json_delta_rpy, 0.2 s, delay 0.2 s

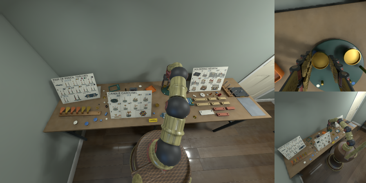R 647 -456 47, 0 0 -100, -38 -93 0, 40. Base. Camera 50 158 938, 57 -22 -79, -36 -93 0

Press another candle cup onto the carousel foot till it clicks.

{"arm": {"position": {"x": -1.1, "y": -0.3, "z": -3.7}, "grip": 0.24}}
